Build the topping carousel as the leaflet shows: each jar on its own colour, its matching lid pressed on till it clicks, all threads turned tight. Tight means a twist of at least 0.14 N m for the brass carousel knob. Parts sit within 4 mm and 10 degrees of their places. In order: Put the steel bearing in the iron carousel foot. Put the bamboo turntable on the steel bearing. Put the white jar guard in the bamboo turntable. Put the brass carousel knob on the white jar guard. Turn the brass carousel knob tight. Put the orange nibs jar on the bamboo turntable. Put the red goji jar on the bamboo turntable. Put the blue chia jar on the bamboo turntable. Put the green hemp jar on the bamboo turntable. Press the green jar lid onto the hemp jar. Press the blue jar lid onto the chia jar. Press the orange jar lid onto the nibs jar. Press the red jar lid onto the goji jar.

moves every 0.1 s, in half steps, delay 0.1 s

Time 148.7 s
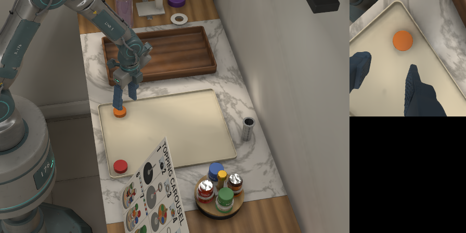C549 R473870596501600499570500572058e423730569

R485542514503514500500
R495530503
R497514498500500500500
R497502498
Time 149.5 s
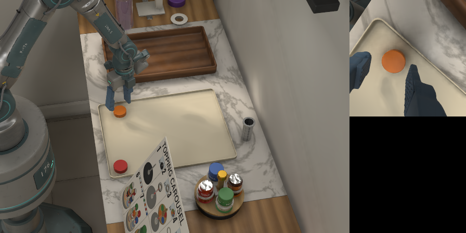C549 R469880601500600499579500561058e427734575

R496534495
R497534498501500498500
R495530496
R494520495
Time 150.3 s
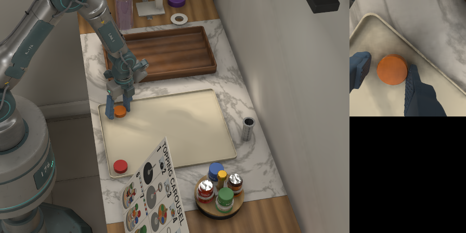C549 R468890600501600500579500561058e433740578

R498498499500500500460
R498498499500500500460
R497498500500500500460
R497498500500500500490
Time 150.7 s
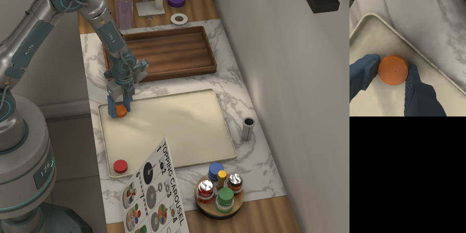C549 R468890600501600500579500561046e433740578

R497498498500500500490
R497498498500500500490
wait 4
R498478499
R500456497
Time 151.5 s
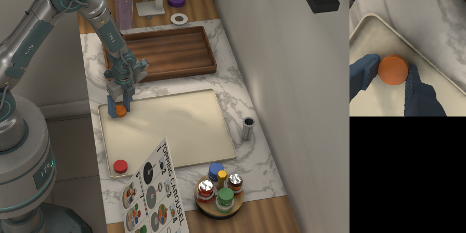C549 R468889600500600500579500561046e432739578

R507430490500498500500
R516416482500494500500
R536418467500486500500
R552432452497480500500
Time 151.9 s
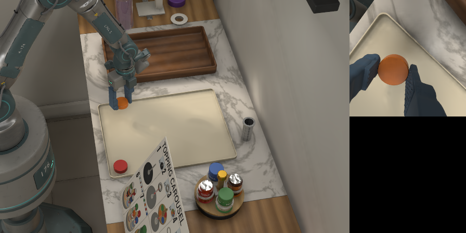C549 R471875597501600500577499564046e426732572

R567452441496476502500
R573468434496474502500
R576478432497474500500
R575480431496472498500
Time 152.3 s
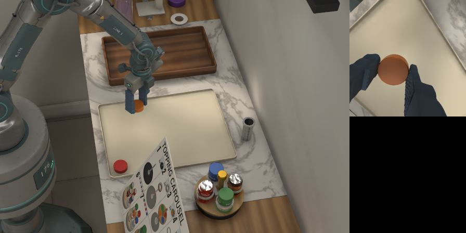C549 R488865582499600498562502578046e428731561

R574482430496472498500
R576482431497472500500
R574480431496472500500
R573482431496472500500
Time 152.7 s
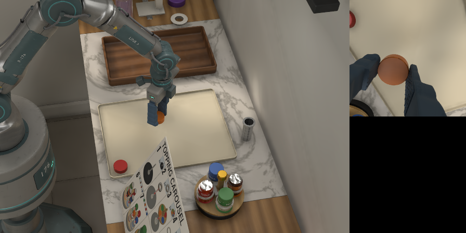C549 R505861567500600496543504590046e435734554

R576482433497472499500
R577480431497474499500
R574480431496474500500
R574480431496472499500
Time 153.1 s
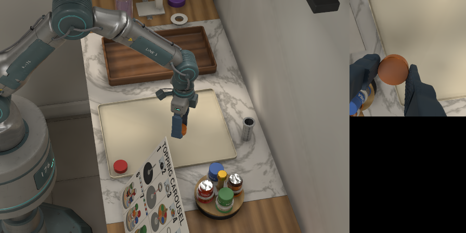C549 R522857553500600494524506597046e443741548

R574480430496472499500
R575482430498472498500
R576482431498472498500
R575480431496472498500
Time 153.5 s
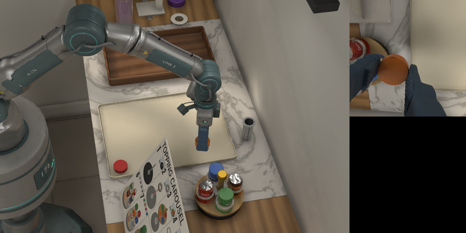C549 R537854539501600493505507600046e450747543

R574480432496472500500
R574484434496474500500
R571496435496476498500
R562508441496476498500
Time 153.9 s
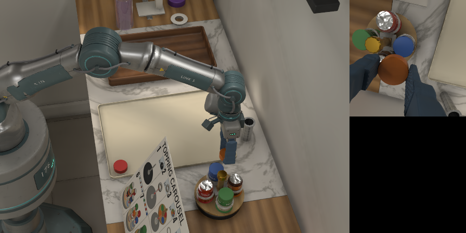C549 R556851523503600491482510598046e462765535

R542530459498484500500
R520546479498492500500
R506542493
R498526500
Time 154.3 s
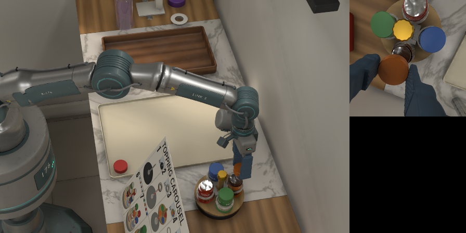C549 R563859517503599490474511596046e468777532

R496512501500500498500
hold
hold
hold
hold
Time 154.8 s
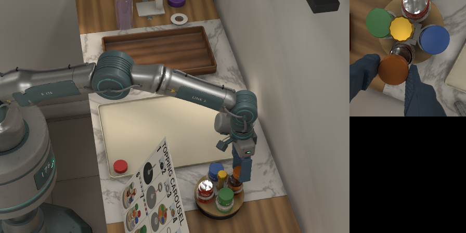C549 R563861517504599490474511596046e468777532

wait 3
R485506501
R475516503
R480520500
R488518497
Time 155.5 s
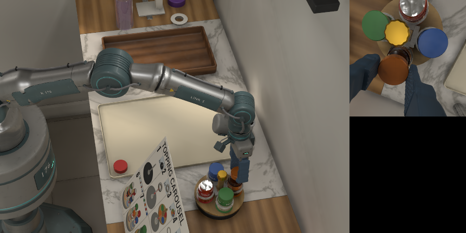C549 R561863518504599490474511596046e466774532

R495510497
R497502497
R499498496
R499498494
